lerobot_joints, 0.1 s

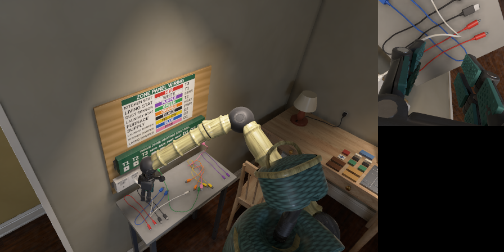R joints 119 -10 58 92 -60 -52 21, 615 324 174, 5 7 -100, -89 45 -1, 54. Torso joints 677. Camera -235 454 1332, 72 -29 -63, -34 -94 5
{"j1.pos": 118.8, "j2.pos": -10.2, "j3.pos": 58.1, "j4.pos": 91.5, "j5.pos": -59.7, "j6.pos": -52.3, "j7.pos": 21.5, "grip.pos": 48, "t1.pos": 676.6}

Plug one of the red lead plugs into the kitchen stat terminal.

{"j1.pos": 115.1, "j2.pos": -9.1, "j3.pos": 60.8, "j4.pos": 91.4, "j5.pos": -62.6, "j6.pos": -55.0, "j7.pos": 2.5, "grip.pos": 48, "t1.pos": 676.8}
